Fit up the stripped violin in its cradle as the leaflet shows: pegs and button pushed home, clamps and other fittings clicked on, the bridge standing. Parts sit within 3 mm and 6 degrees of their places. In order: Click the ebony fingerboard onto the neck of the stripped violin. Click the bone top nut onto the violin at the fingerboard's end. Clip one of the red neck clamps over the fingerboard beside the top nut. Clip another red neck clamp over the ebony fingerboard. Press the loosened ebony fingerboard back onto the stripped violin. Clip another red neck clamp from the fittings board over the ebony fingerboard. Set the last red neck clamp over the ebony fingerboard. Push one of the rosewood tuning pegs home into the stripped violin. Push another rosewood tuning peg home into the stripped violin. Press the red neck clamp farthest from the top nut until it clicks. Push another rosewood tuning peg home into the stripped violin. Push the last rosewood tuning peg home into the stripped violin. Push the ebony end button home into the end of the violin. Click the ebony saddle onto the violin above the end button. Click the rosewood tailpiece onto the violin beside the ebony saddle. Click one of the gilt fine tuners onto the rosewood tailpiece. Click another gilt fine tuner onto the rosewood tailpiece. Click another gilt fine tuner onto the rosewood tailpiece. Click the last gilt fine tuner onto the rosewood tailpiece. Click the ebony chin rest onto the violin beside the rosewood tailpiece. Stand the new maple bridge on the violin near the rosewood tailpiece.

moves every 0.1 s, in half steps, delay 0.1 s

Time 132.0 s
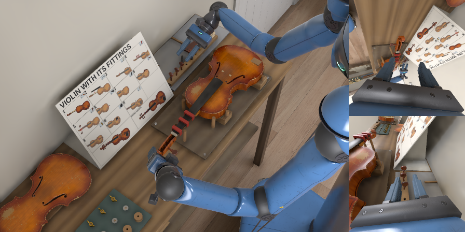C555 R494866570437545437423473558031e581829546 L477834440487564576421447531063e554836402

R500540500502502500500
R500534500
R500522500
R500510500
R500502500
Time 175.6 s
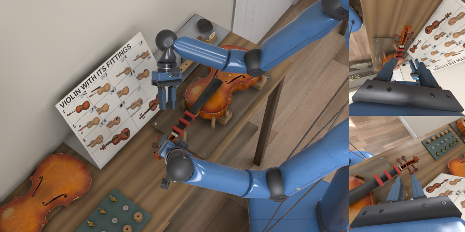C555 R483847499499576435415465461026e558825528 L488834455490567573418453532062e564829413

B473462501
B476467500
B480472500
B484478500
B490486500
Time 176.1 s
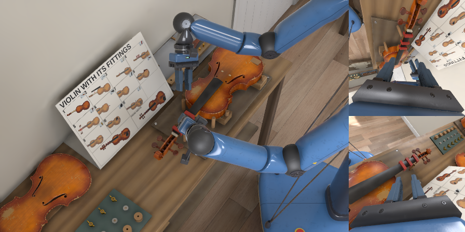C555 R497847517499575434415464461026e573825548 L502834473490567573418453532062e578829433

B496495500
hold
hold
R499506514499504496500 B500499500
R506510542495510493500
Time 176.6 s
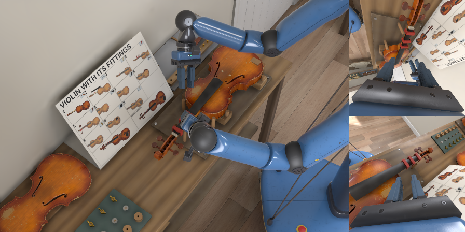C555 R498847519499576435415465461026e575825551 L502834475490567573418453532062e581829436

R510518571494518489500
R511524590493524484500
R509528596491526482500
R508530595491526482500
R508530593491526482500
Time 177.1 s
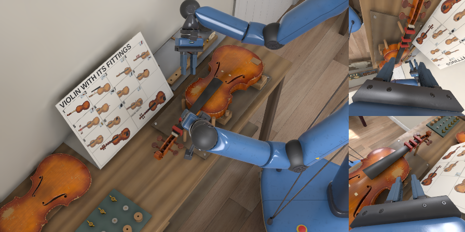C555 R500854541495571430405475481026e578826560 L503834476490567573418453532062e581829437

R510530596491526482500
R509530598491524482500
R509528600491524482500
R509528598491526482500
R506528591493524482500
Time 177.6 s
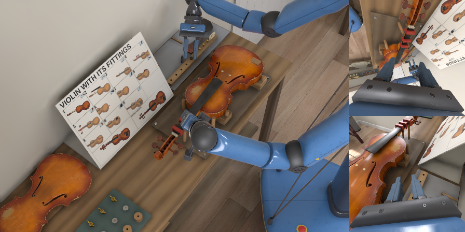C555 R502862568490566425401492506026e579823573 L503834476490567573418453532062e581829437

R506528562496516487500
R504526533499510494500
R502516513
hold
hold
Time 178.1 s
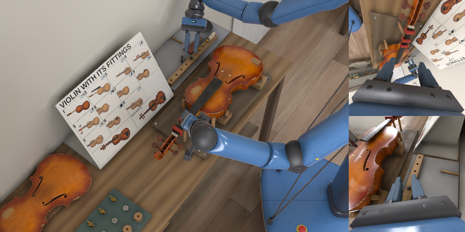C555 R503868580487564425402500518026e577819581 L503834476490567573418453532062e581829437

hold
hold
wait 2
R502512502
R504524503
R504534503
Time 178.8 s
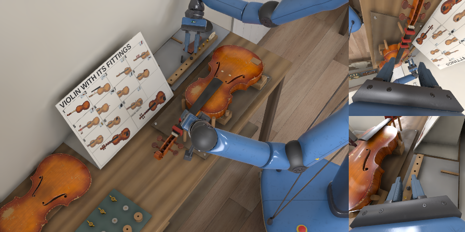C555 R504869580487565425402500517026e577819581 L503834476490567573418453532062e581829437

R502538502
R502532502
R502522500500500500500
R500512500
hold
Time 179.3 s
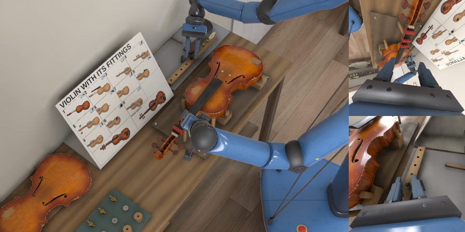C555 R504878581487564424402500517026e576816583 L503834476490567573418453532062e581829437

hold
R502498498500500500474
hold
R500500500
hold
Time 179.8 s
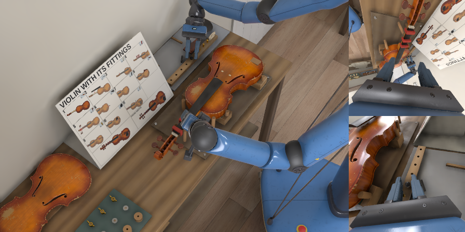C555 R504878580487564425402500517019e575816583 L503834476490567573418453532062e581829437

hold
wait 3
R500496500 L500496500
R500484500e502486500 L500484500e500486500
R500468500e500468500 L500468500e500468500
R500456500e502460500 L502456500e500458500
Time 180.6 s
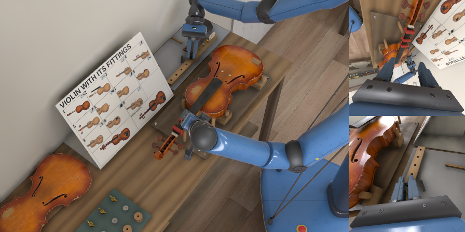C555 R504877581487564424402500517013e575815583 L503833476490567573418453532062e581828437

R502448500e505464497 L502448500e496456499
R502452498e504464499 L502452500e498458500
R500460500e500460500 L500460500e500460500
R500460500e500460500 L500460500e500460500
R500460500e502462500 L500460500e500460500
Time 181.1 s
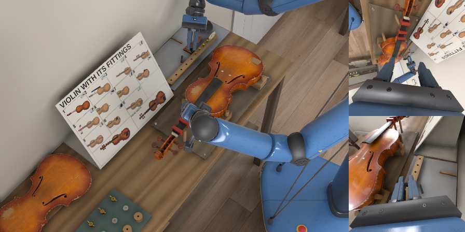C555 R504864581487564425402500517013e576805582 L503820476490567573418453532062e580817437

R502462500e500460500 L500462498e502460500
R502462498e500460500 L500462498e502460500
R500466500e498456502 L502466500e504462501
R500478500e495462503 L502478500e506470501
hold
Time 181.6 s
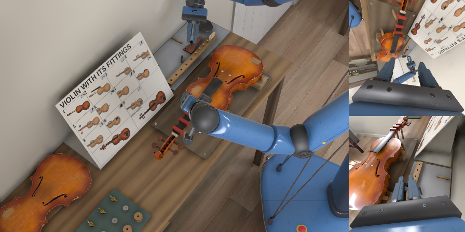C555 R504854581487564424402500517013e576793582 L503810476490567573418453532062e580806437

hold
hold
hold
L500498500
R508498500501494506500 L505504507500498498460
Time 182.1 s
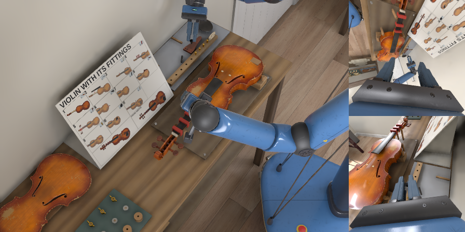C555 R504853581487564425402500517013e575791583 L503809476490567573418453532062e581804437

R522498502505484517500 L512514523501496496460
R534498503509472528500 L522526543500492492460
R544500503513464535500 L532540565501486486500
R548500503515460540500 L539550581501484484460
R548502503512458541500 L542552588502482482460
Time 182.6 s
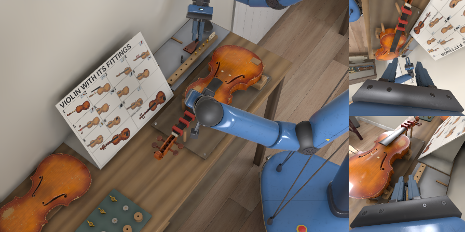C555 R510853581488567427402480498013e582797580 L507815485490568573413459526040e586807440

R546504505512460541500 L540552585500482482500
R546506505515460540500 L541554583500482482500
R546506503517460540500 L540554583502482482500
R544506503518462542500 L540554585502484482500
R544506505518464544500 L540554585502484482500
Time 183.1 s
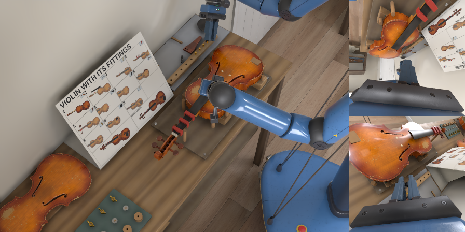C555 R523854582488572432425449458013e594806574 L518830509490569571404475511000e598812447

R542508504516462542500 L540554584501482484500
R542508502516462542500 L540554584501482484500
R544508503518462542500 L540552585502482482500
R544508503518460540500 L537554581502484482500
R546510505518460540500 L535556572501486484500
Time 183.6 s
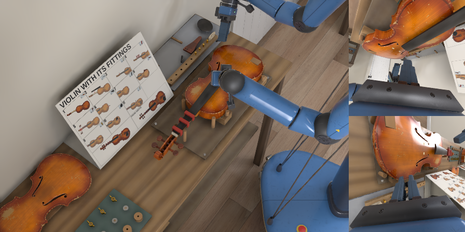C555 R535856583480577439470436429013e607813566 L529845532490570570401491494000e605813452

R546510505519460538500 L524552552500488490500
R546510503519458538500 L511546525501494496500
R546508503519458538500 L503538507
R546510503519458538500 L500526500
R548510503519458538500 L498516500
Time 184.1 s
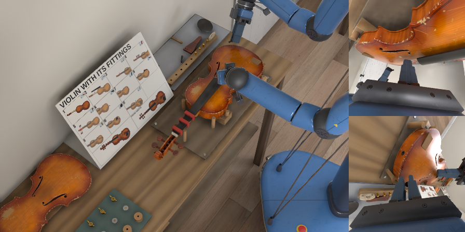C555 R548859585473578444523449417013e618816559 L535859544490571570401500486000e605813456

R548510503517458536500 L498514500
R548514505515456536500 L500516498
R550522506514454533500
R544530505509458526500 L500518498496500497500
R527534499505472515500
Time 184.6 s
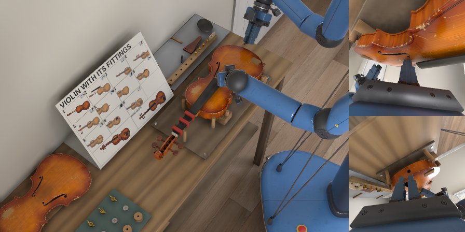C555 R562863586469577444568477431013e625817553 L535860544489570571401499486000e605813456

R509528498501484506500
R500514498
hold
hold
hold
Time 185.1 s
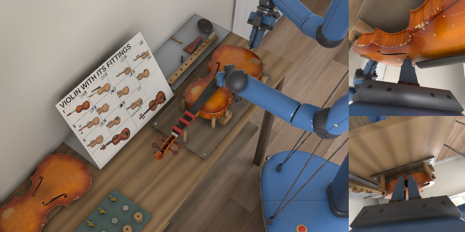C555 R566868586471575441579484441013e625817553 L534860544489570571401499486000e605813456

hold
hold
hold
hold
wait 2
R494514501502500500500
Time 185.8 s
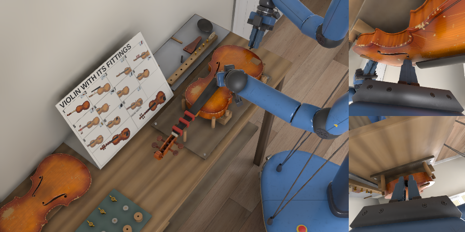C555 R566868585471575441579484441013e625817553 L534860544489570571401499486000e605813456

R492526500502500498500
R491522496
R489512494
R490506490
R492502490
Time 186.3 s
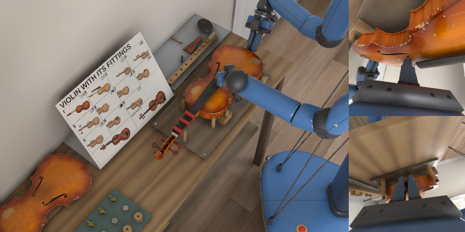C555 R564872584472576442579484441013e625817553 L534860544489570571401499486000e605813456

R493500495
hold
hold
hold
R493500495
R488500489
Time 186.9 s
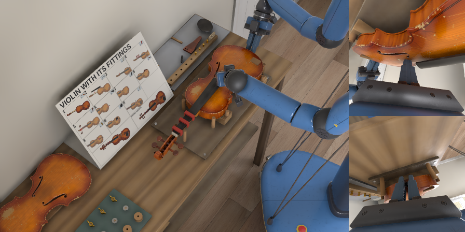C555 R563872583472576442579484441013e625817553 L534860544489570571401499486000e605813456

R491502492
hold
hold
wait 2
R496502499500500500510
R498502500500500500506
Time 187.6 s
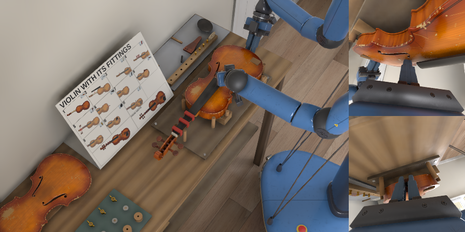C555 R562872582472576442579484441013e625817552 L534860544489570571401499486000e605813456

hold
hold
hold
R498500502
hold
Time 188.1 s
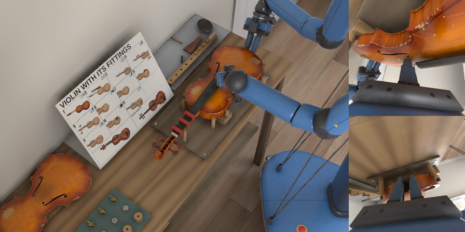C555 R562872582472576442579484441019e625817552 L534860544489570571401499486000e605813456

hold
hold
hold
hold
R502484509
R505464517502502500500
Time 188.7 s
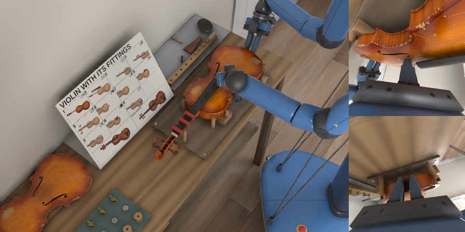C555 R562872582472576442579484441019e625817552 L534860544489570571401499486000e605813456

R487444514514504503500
R462436505524510501522
R424452501529520496500
R394478501529532489500
R377498504523542486500
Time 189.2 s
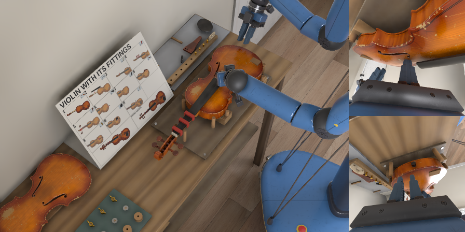C555 R552858584468586461571495430026e626817550 L534860544489570571401499486000e605813456

R373508505515548485500
R373514505509552485500
R373516505508554489500
R374518506508556489500
R379524504506556489500
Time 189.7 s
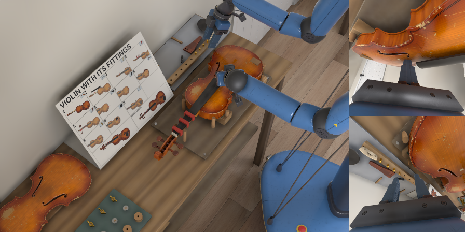C555 R518861585468594488531498405041e610815557 L534860544489570571401499486000e605813456

R393532503505548487500
R412542503504542482500
R430544504502534482500
R455544503499520485500
R477534504500510492500
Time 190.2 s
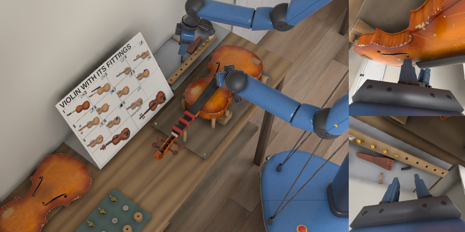C555 R493870586480598502493500400041e583804561 L534860544489570571401499486000e605813456

R493516503501504496500
hold
R500502500
hold
hold
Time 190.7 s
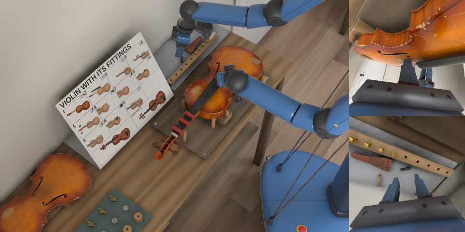C555 R492873586483598502490501401041e577800562 L534860544489570571401499486000e605813456

hold
hold
R500502502
hold
hold
hold
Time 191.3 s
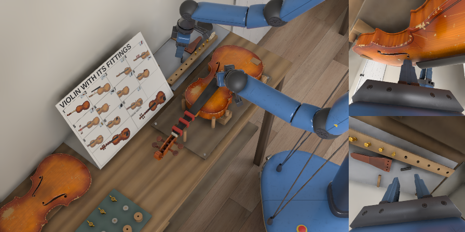C555 R492874586483598502490501401041e577800563 L534860544489570571401499486000e605813456

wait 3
R500516500
R500530500498498500500
R498540502
R498540502500498500500
R498534500500498500500
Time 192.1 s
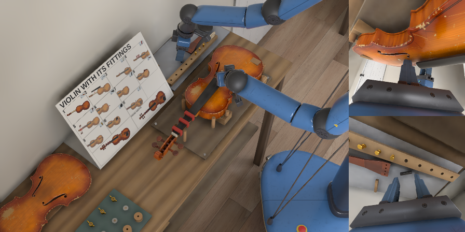C555 R492880586483599501491500400041e575798563 L534860544489570571401499486000e605813456

R498524500
R498512502
hold
hold
R500502500500500500460
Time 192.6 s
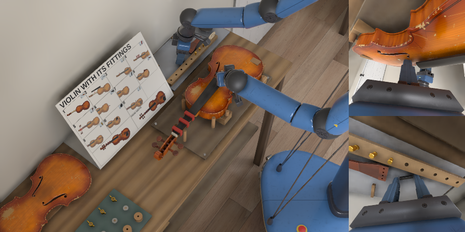C555 R492884586483599501491500400041e573796564 L534860544489570571401499486000e605813456

hold
hold
R498500502
hold
hold
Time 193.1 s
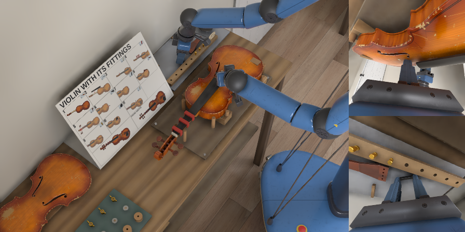C555 R492884586483598501491500400033e573797564 L534860544489570571401499486000e605813456

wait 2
R498484500
R502462500
R517440497500498500500
R535428497
R558424493500486500500
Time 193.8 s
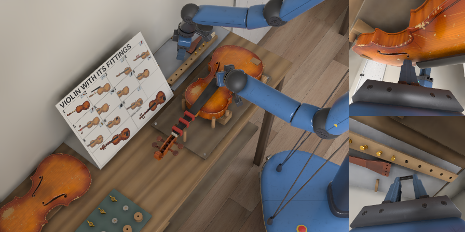C555 R494876586482598501492500400033e579801562 L534860544489570571401499486000e605813456

R579428491498470498500
R594446488498456498500
R602466488500446498500
R604484488500440498500
R604494488500438498500
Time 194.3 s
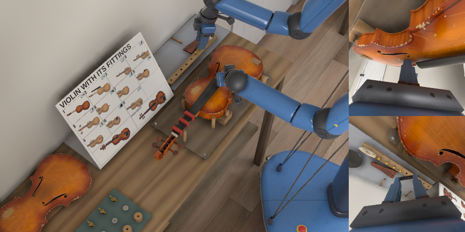C555 R516859583483598496523500403033e600812558 L534860544489570571401499486000e605813456

R604498488500440498500
R607500487498440500500
R609502487498444500500
R609502487500454498500
R586508489500470498500
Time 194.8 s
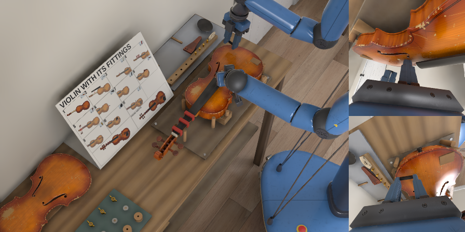C555 R545858579487598488571501429033e622817551 L534860544489570571401499486000e605813456

R550518494500486498500
R521520498
hold
R498504502
hold
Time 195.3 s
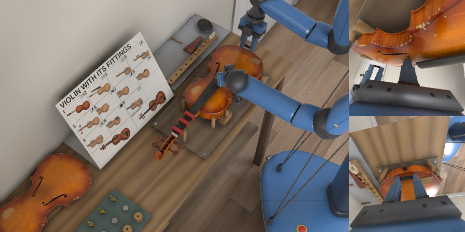C555 R559860577490599486580500440033e632817545 L534860544489570571401499486000e605813456

hold
hold
hold
hold
R498508502507500495500
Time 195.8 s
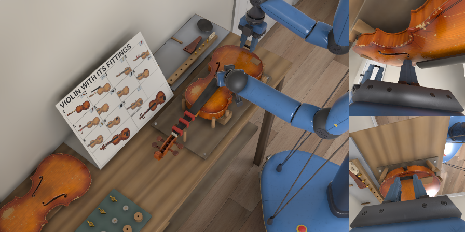C555 R559861577490599486580500440033e632817545 L534860544489570571401499486000e605813456

R498516502512498490500
R498518500512498490500
R498516500510500492500
R498516500
R498516502
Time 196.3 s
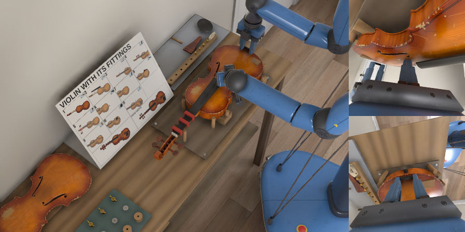C555 R559864577496600495580500440033e632817546 L534860544489570571401499486000e605813456

R500518502
R500522502
R500524502
hold
hold
R500518502
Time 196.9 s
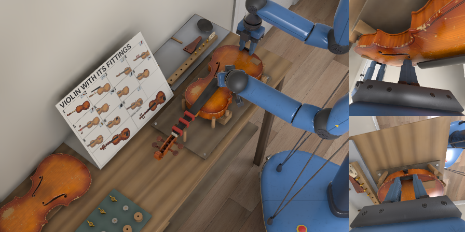C555 R559865577496600495580500440033e631817546 L535860544489570571401499486000e605813456

R500512502
R500506502
R500500502
hold
hold
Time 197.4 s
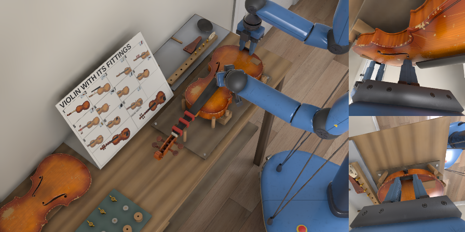C555 R559864577497600495580500440033e631817546 L534860544489570571401499486000e605813456

hold
hold
R498498502
hold
hold
hold
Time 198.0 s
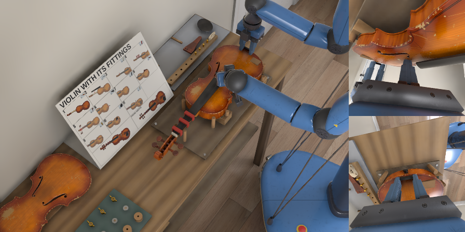C555 R559864578497600495580500440033e631817546 L534860544489570571401499486000e605813456

R498502500
hold
hold
R500500502
R500498502
hold
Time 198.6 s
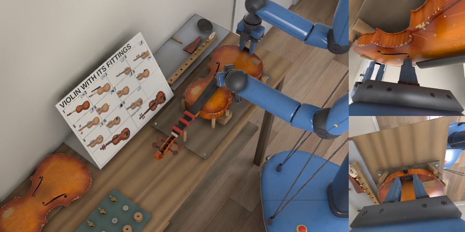C555 R559864578497600495580500440033e631817546 L534860544489570571401499486000e605813456

hold
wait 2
R498498500
R498494500
hold
R498500502
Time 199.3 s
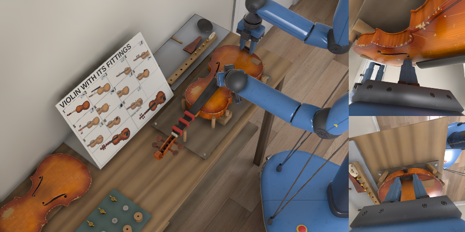C555 R559863577497600495580500440033e631817546 L534860544489570571401499486000e605813456

hold
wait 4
R498506502
R496510501500500502500
R496510501
R498510500
